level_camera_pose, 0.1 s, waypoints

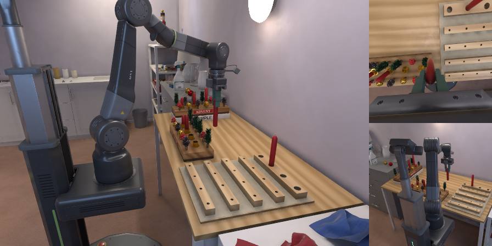R 139 275 996, 0 100 0, 23 0 -97, 22. Base. Camera 550, 0 35 94, 100 1 0
R535569499500600500523500403022 B500500500

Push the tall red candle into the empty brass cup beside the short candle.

R522569513500600500522500403019
